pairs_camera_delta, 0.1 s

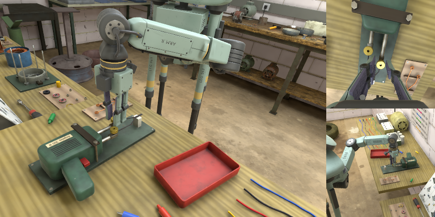R -139 21 623, -11 84 53, -86 -35 38, 26. Camera 1336, 11 -84 -53

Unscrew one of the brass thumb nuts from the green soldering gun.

position x=+0 y=-1 z=+0 rotation rx=-2.5 ry=+19.9 rz=+12.7
